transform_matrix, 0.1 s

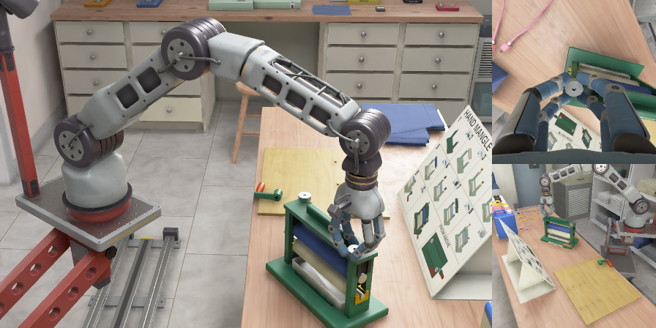R 383 -685 199, 0 0 -100, 8 100 0, 7, tips 18 -11 147, 18 11 147, -18 12 147, -18 -12 147. Base. Camera -551 -1165 947, 68 55 -47, 63 -78 -1
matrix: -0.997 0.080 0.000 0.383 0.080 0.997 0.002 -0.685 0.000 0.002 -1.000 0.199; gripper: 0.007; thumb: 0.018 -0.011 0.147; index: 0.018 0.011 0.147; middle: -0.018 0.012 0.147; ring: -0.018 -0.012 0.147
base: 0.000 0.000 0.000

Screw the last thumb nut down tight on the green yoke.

matrix: -0.930 0.367 0.000 0.383 0.367 0.930 0.002 -0.685 0.000 0.002 -1.000 0.198; gripper: 0.000; thumb: 0.018 -0.004 0.143; index: 0.018 0.002 0.142; middle: -0.018 0.002 0.142; ring: -0.018 -0.004 0.142
